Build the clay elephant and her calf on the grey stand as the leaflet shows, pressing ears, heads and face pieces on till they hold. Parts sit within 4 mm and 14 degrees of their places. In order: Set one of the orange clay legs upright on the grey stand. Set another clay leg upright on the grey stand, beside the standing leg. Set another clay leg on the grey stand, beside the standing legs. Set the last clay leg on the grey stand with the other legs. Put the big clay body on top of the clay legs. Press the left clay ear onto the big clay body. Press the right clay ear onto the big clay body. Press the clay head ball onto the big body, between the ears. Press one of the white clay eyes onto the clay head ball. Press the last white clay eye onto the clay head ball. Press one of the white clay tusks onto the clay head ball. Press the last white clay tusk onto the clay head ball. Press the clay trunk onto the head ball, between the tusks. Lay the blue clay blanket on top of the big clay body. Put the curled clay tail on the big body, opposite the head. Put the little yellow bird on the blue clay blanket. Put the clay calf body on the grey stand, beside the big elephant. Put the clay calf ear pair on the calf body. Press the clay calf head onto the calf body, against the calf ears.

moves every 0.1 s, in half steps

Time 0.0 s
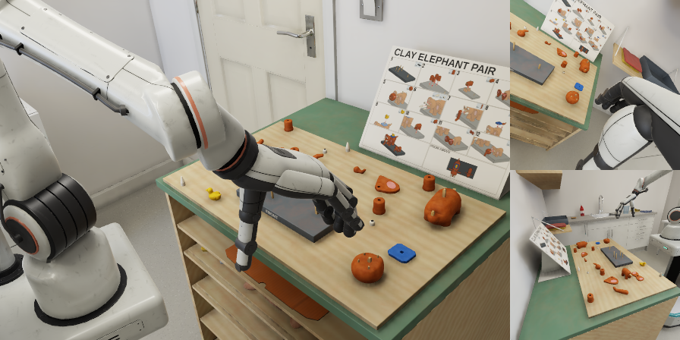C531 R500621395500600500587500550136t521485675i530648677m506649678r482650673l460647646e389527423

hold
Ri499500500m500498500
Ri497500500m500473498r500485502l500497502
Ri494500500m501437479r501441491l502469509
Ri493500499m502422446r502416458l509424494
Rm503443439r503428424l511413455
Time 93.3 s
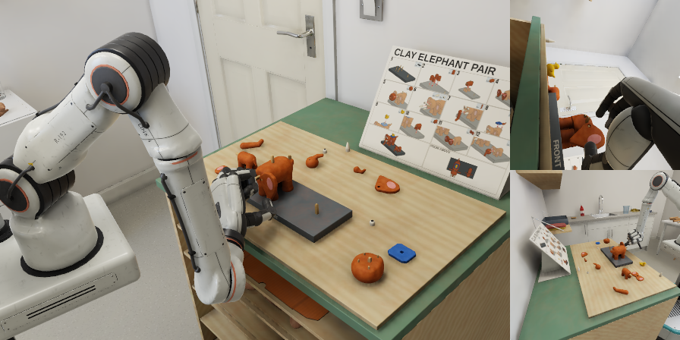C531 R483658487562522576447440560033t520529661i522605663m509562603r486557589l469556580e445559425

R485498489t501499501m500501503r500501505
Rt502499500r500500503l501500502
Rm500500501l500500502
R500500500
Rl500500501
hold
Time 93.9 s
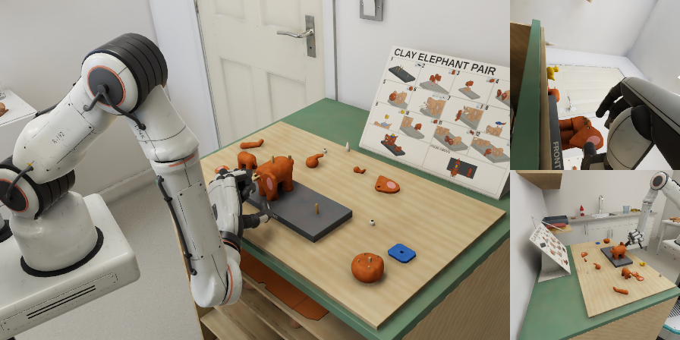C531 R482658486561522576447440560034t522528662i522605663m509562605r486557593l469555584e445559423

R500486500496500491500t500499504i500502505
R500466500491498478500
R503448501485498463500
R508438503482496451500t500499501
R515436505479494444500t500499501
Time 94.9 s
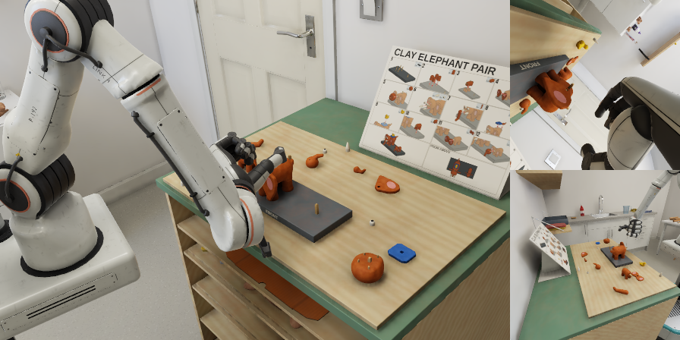C531 R492632488558489581422523559038t522526667i522608668m509562605r486557593l469555585e426540434

R543460506482486434500
R548464506482484434500
R551468508482484434500
R553472509482484434500
R555476508484484433500
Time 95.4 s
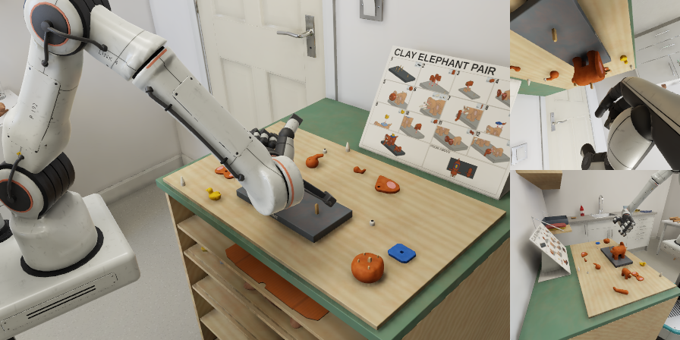C531 R504622491531474591447575540038t522526667i522608668m509562605r486557593l469555585e425539437

R557480507484482433500
R556484510484482435500
R558484511484480435500
R560488510484480435500
R561492512484478435500
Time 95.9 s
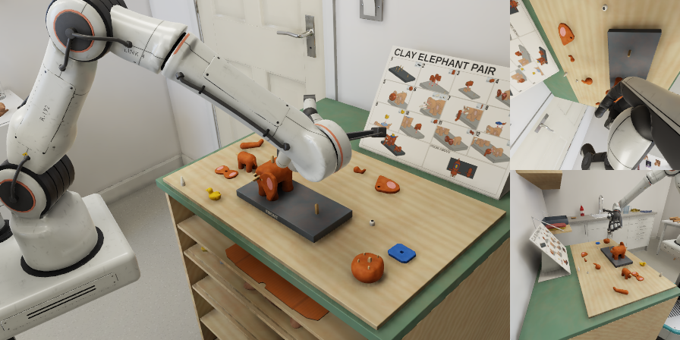C531 R518618494494478597497598522038t522526667i522608668m509562605r486557593l469555585e432543439

R559496513484478435500
R559498513484478435500
R557500513483478438500
R557504513483476438500
R556508516483474438500
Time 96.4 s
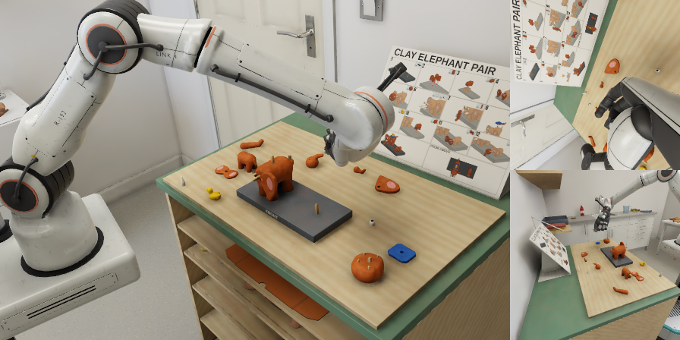C531 R533619497463506593551585515038t522526667i522608668m509562605r486557593l469555585e441550442

R556512516483472438500
R554516517482472438500
R552522516482472440500
R551528518482470440500
R551538518480468441500
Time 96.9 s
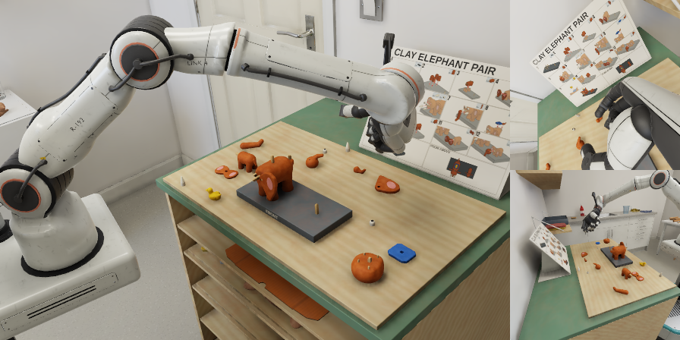C531 R547627501451546574584547526038t522526667i522608668m509562605r486557593l469555585e450559445

R549544519479468442500
R545552521479466444500
R542566519478464446500
R540582518476462447500
R533590517477464453500
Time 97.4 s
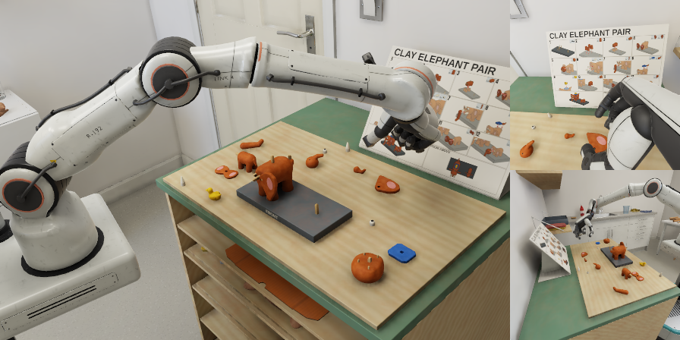C531 R561645504463582544584509553038t522526667i522608668m509562605r486557593l469555585e457571451

R521590515479468463500
R513580510483474474500
R504564505489482483500
R500542500494490490500
R498518501
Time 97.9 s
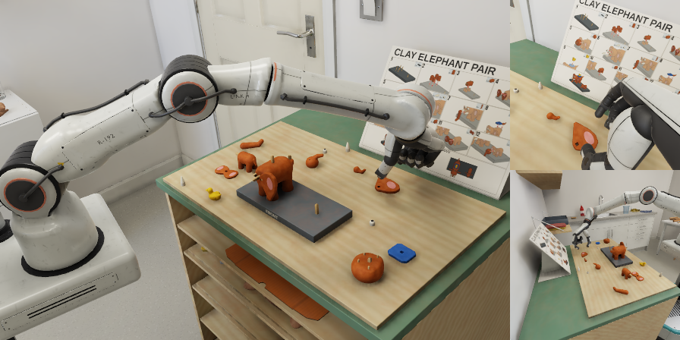C531 R566664506475594525571500570038t522526667i522608668m509562605r486557593l469555585e462580455

hold
hold
hold
R488520507
R481542512499502498500
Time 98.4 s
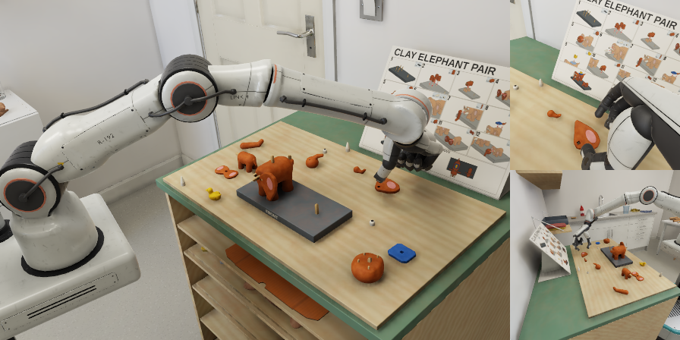C531 R564668507476594525571500570038t522526667i522608668m509562605r486557593l469555585e461579455

R485546510
R493534503
R496524500
R496514502
R498504501
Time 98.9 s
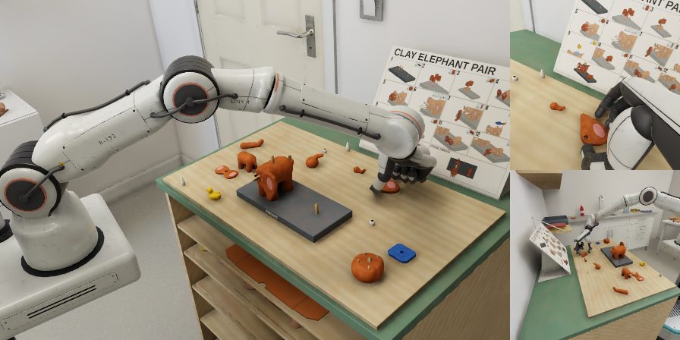C531 R563676508476594525572500570038t522526667i522608668m509562605r486557593l469555585e462580456

hold
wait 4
R497496499
hold
hold
hold
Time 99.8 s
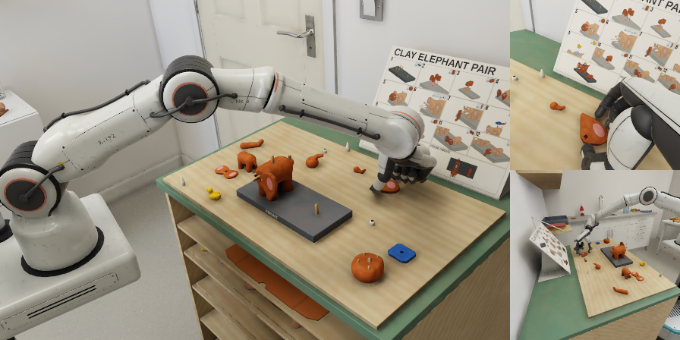C531 R563676507476594524572500570038t522526667i522608668m509562605r486557593l469555585e462580456

R498504501t500502496i500497495
R499510503500498500500t501505491i501495491
R497514503t501504491i501496491
R497512503t501504492i501496493
R496506502t501503496i501496496
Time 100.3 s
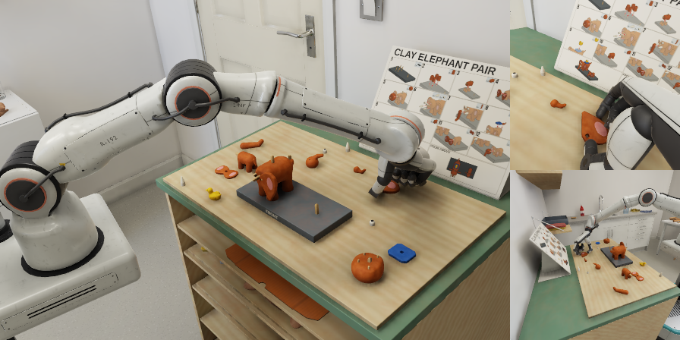C531 R563679508476594524571500570029t523531656i523601658m509562605r486557593l469555585e462582456

Rt500501500i500501500
Rt500502503i500498500m500500499r500500499l501500499
Ri500497500m500500496r500501497l501501497
R497498499t500503500i501496498r500500496l501500496
Rm500500496r500500496
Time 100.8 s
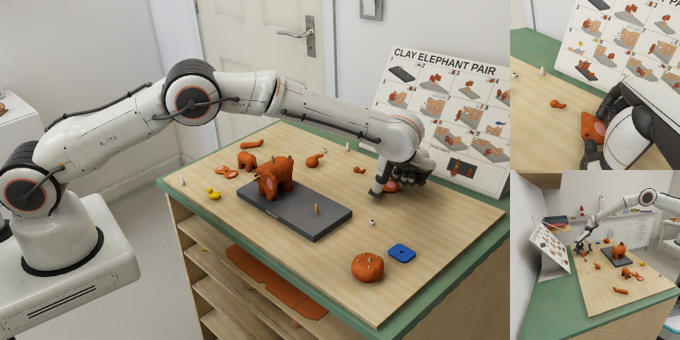C531 R563678508476594524571500570028t523532658i523600657m509562601r486557590l470556581e462582456

R498500501m500500497r500501497l500500497
R498498501t500504497i500496499m500500497l500501498
Rr499501498
hold
hold
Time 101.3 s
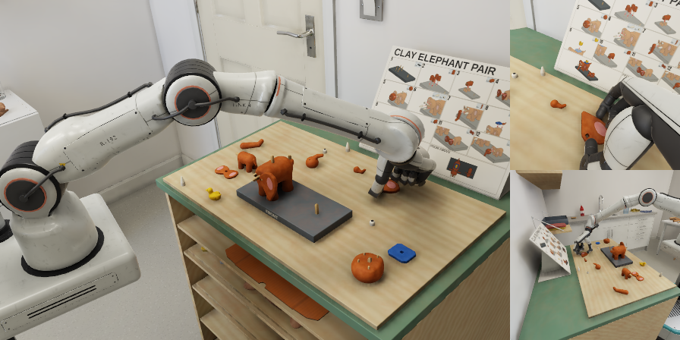C531 R563679508476594524571500570028t523532656i523600657m509562598r486558587l470557579e462582456

Rt501505498i501495499m500501498r500500499l500500499
R497496499r500501498l500501498
Rt501506498i501494498m500501497r500501497
Rt500507498i501493498m500500497r500501497l501501498
hold
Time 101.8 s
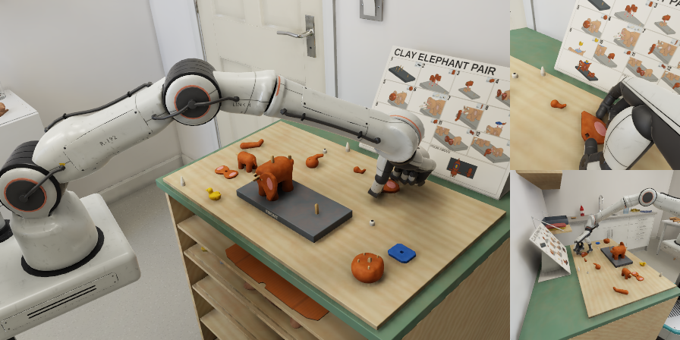C531 R563678508476594524571500570028t523532655i523600657m509563594r486559584l469558576e462582456

R498496501t500508497i501492497m500500497r500501497l501501498
hold
Rt501509497i502491497m500501497r500501497l500501497
R497496499
R497484499m500501498r499501498
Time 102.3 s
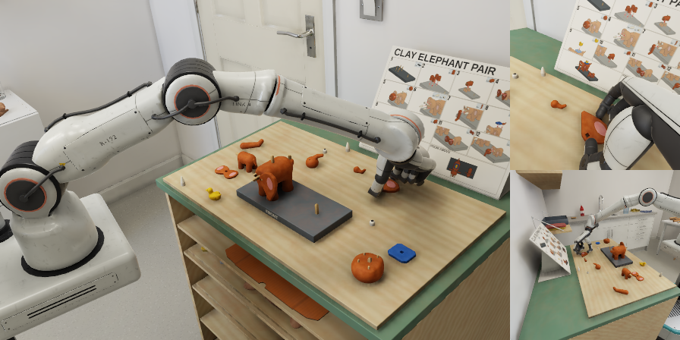C531 R563678508476594524571500570028t523532655i524601657m509564591r486560581l469559573e462582456

R497468499
R500450500
R500442500
R498444501
R497454499
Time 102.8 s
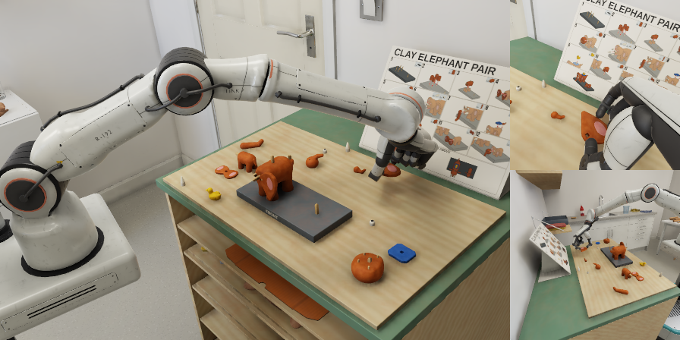C531 R563665508476594524571500570029t523532655i524601657m509564590r485560580l469559573e460576456

R498474501
hold
hold
hold
B500501500
